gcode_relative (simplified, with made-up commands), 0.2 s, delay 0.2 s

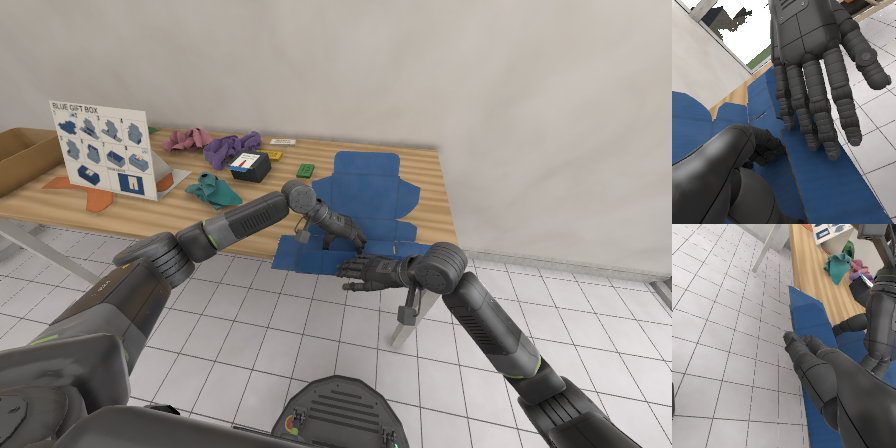R 360 -31 816, 0 -2 -100, 39 92 -2, 29, tips 55 104 74, 26 143 97, 4 153 102, -15 145 98, -40 124 84. L 479 65 817, 1 -1 -100, -13 99 -1, 78, tips 15 -1 125, 21 -94 125, 3 -93 125, -12 -95 122, -27 -93 108. Base. Head 10 45. Camera 96 14 1359, 66 12 -74, 17 -99 -1

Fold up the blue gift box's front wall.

T1 G91 G1 X-19.9 Y1.6 Z4.5 A3.5 B-0.3 C-0.5 S29.2
T1 M100 (ring) -1.7 -0.3 -0.2
T1 M100 (little) 1.3 -0.9 1.6
T2 G91 G1 X0.3 Y0.3 Z-0.2 A0.0 B0.0 C0.0 S86.6
